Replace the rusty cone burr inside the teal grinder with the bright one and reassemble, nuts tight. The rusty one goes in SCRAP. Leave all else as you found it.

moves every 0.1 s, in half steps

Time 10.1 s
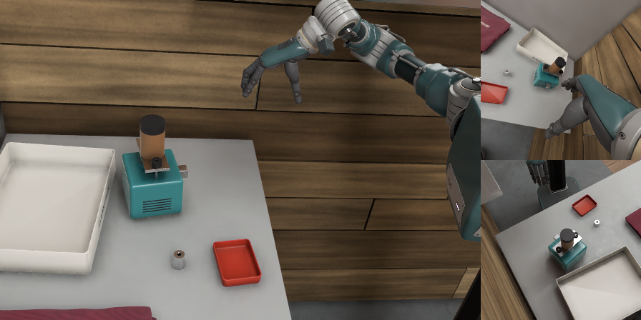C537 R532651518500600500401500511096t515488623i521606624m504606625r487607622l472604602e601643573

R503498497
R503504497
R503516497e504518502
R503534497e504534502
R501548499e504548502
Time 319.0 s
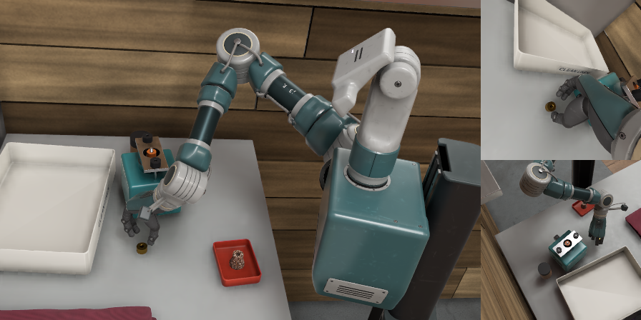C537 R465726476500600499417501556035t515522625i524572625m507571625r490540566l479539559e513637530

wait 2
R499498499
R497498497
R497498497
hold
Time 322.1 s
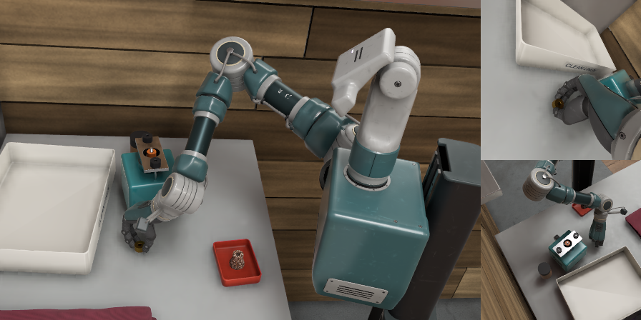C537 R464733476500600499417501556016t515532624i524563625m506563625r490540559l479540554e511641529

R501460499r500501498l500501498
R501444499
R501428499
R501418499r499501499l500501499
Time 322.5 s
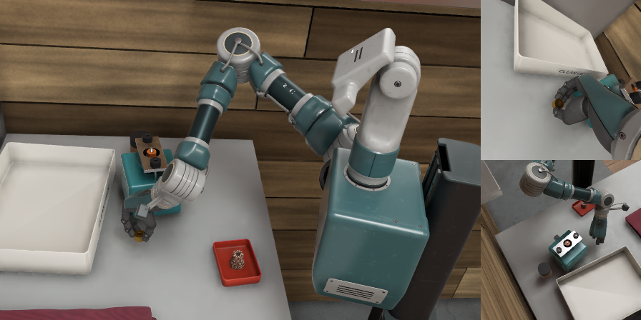C537 R464725476500600499417501556016t515532624i524563625m506563625r491541557l479541552e514636530

R500410503500498500500t502518494i498490497m500491497e534448509
R500408511t503521493i498489496m500490496r499502499
R501406527501494501500t503523492i498488496m500489496
R503408547501492501500m500489495
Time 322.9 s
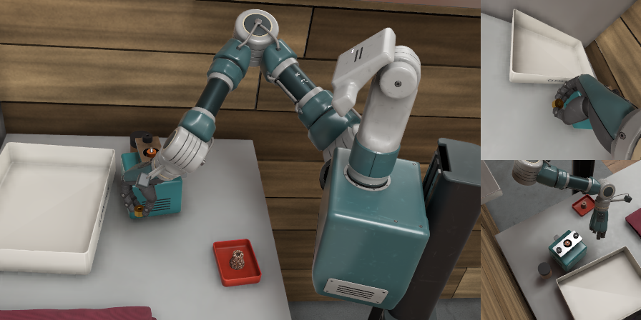C537 R464705479500600500416500555016t515532624i524563625m506563625r490542556l478542551e523626534

R503414567500490500500
R502422581500488500500
R503438591500486500500
R505456595501486501500e593524555
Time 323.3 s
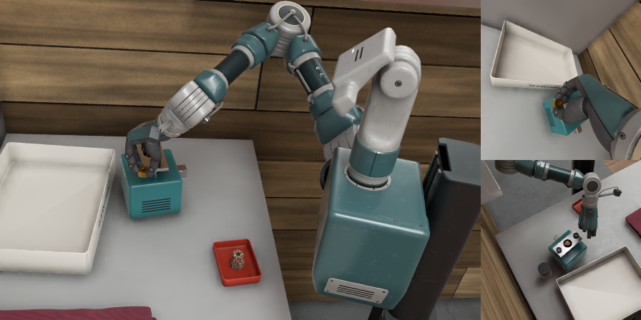C537 R465689495500600499412501548016t515532624i524563625m507563625r490543556l478542551e541625545

R503476593500486500500e585530546
R502488589501486501500
R502498578501488501500
R503504564501490501500
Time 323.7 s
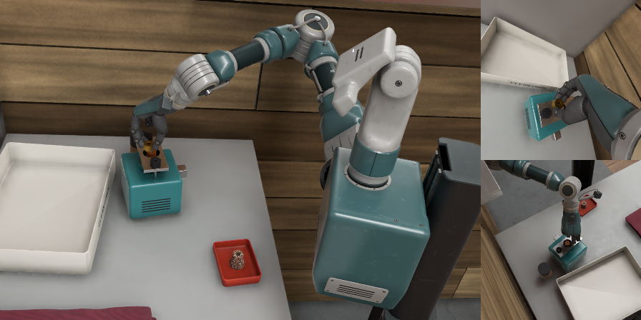C537 R465686513500600500408500539016t515532624i524563625m507563625r490543556l478542551e556632553

R505510545500494500500
R502514528500496500500t502516495i499491497m499492497
R502516514t502515495
R501514504501498501500e507522507
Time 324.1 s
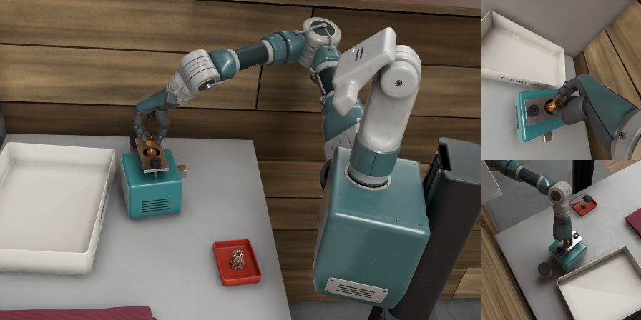C537 R466689521501600499407501536016t516532624i524563625m506563625r490543556l478542551e560636556

R501510501i498492497e503522506
hold
hold
R502498496
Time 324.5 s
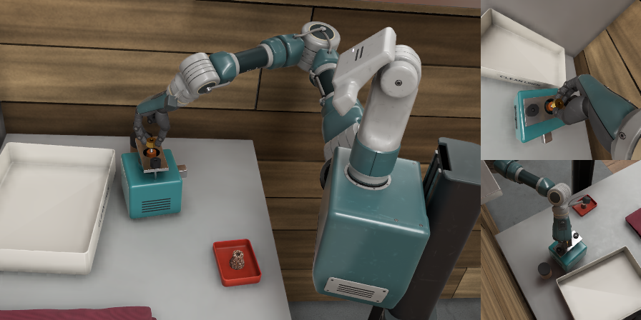C537 R466690521500600500407500536016t516532624i524563625m506563625r490543556l478542551e560639556

hold
hold
hold
R502502496
R502504496
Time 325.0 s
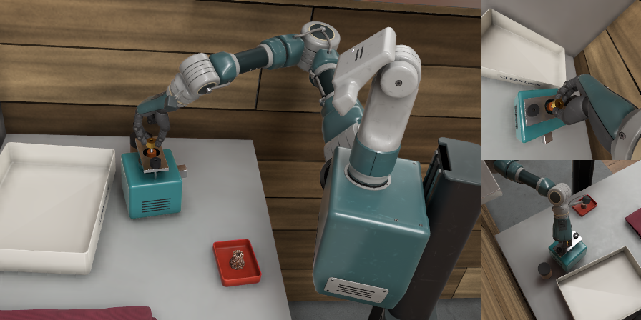C537 R466691521500600500407500536016t516532624i524563625m506563625r490543556l478542551e560639556

R502508496
R502512496
R503514497
R503512497
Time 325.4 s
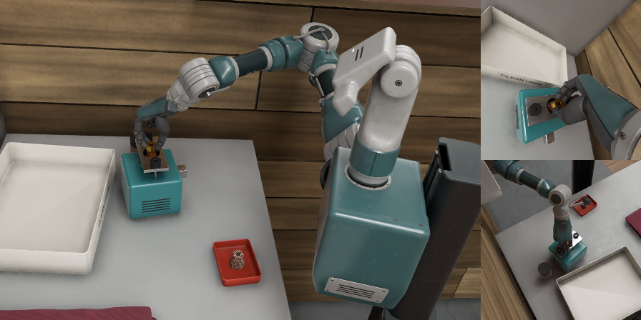C537 R466693521500600500407500536016t516532624i524563625m506563625r490543556l478542551e560640556

R503506497
hold
R501500499
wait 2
R503502497500544497500t501514496m500493497
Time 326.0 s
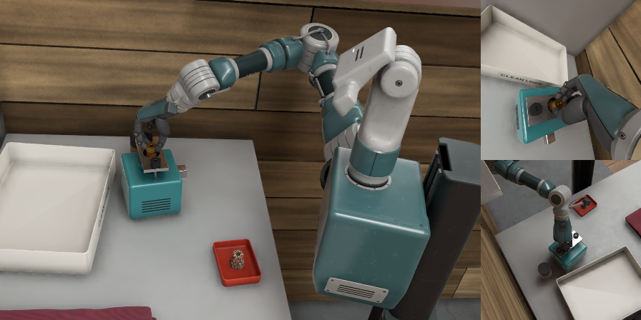C537 R466694521500600500407500536016t516532624i524563625m506563625r490543556l478542551e560640557

R502502496500588497500t501513496i499492498m500494497
R499502496501614499500t500513496e408448461
R500502497501616499500t501514495m500493497
R501502499503616497500t502516495i498491497
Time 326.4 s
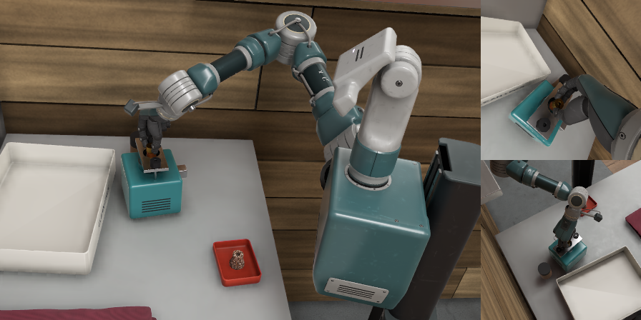C537 R465694520499600499449500586016t515532624i524563625m506563624r490543556l478542551e544632550

R500502500502616496500t502517494m500492497
R500502500500616497500t502517495e416490447
R500502500500616497500t503517495m500493498
R500502500503616497500e436490447
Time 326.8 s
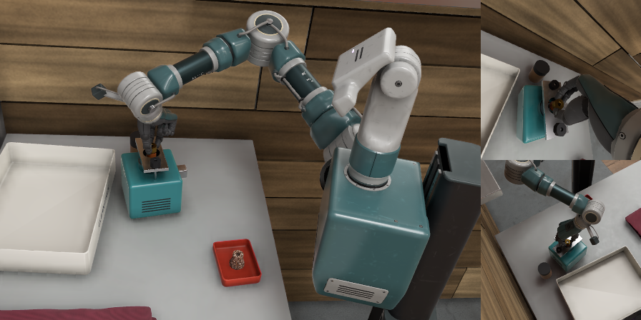C537 R465694520499600499535501594016t515531624i524562625m506562625r490543556l478542551e527629539

R500502500501616499500
R499500501501616499500e457508466
R500502503499616499500
R499500501499616499500
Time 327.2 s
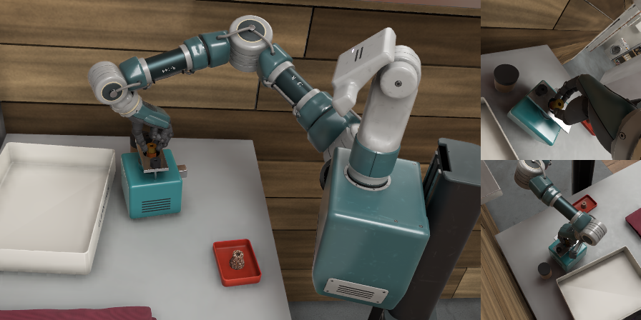C537 R465694520500600500591500541016t514532624i524562625m505563625r490543556l478542551e518630532

R499500501500616500500e487524498
R500500503501616499500
R500500503500616500500
R500500503500616500500t505516495m500491496
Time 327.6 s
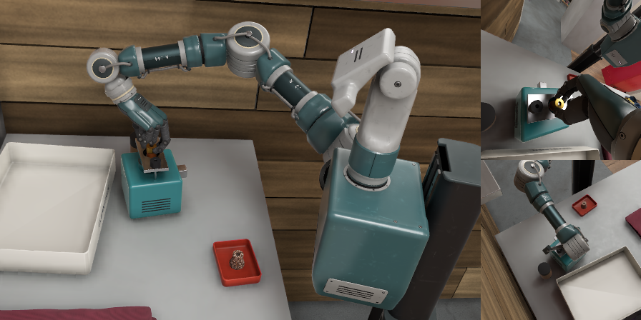C537 R465694520500600501594500465016t514533624i524563625m505564625r490543556l478542551e518634534

R500500503500616500500
R501500501500616500500
R501498501501618501500
R501498501501618501500
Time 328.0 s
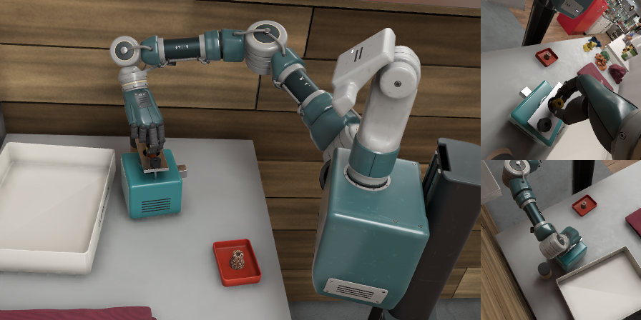C537 R465694521501600501541501409016t516533624i524564625m505563625r490543556l478542551e529636543

R501498501499618501500t502511497i498492498m500494498
R503498500499616501500t500504499i499497499m500498499e606518554
R503498500500608503500t499499500i500501500m500501500
R501498499500572503500t500499500m500501500
